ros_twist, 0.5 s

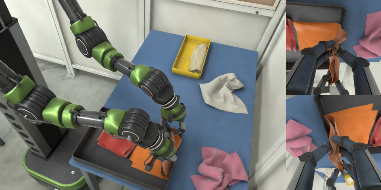R 724 -141 138, 9 23 -97, -99 13 -6, 0, tips 0 -5 146, 12 5 146, -12 6 147. L 717 -34 136, 9 -10 -99, 100 1 9, 0, tips 0 8 146, 12 -4 148, -12 -5 147. Base. Camera 790 -508 892, -25 61 -75, 93 38 0

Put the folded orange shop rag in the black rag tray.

right_twist: {linear: {x: -0.066, y: 0.003, z: -0.035}, angular: {x: -0.02, y: -0.25, z: 0.05}}
right_gripper: {position: 0.000}
right_thumb: {thumb_x: 0.000, thumb_y: 0.000, thumb_z: 0.000}
right_index: {index_x: 0.000, index_y: 0.000, index_z: 0.000}
right_middle: {middle_x: 0.000, middle_y: 0.000, middle_z: 0.000}
left_twist: {linear: {x: -0.067, y: 0.004, z: -0.036}, angular: {x: -0.01, y: -0.23, z: 0.00}}
left_gripper: {position: 0.000}
left_thumb: {thumb_x: 0.000, thumb_y: 0.000, thumb_z: 0.000}
left_index: {index_x: 0.000, index_y: 0.000, index_z: 0.000}
left_middle: {middle_x: 0.000, middle_y: 0.000, middle_z: 0.000}
cmd_vel: {linear: {x: 0.000, y: 0.000}, angular: {z: 0.000}}
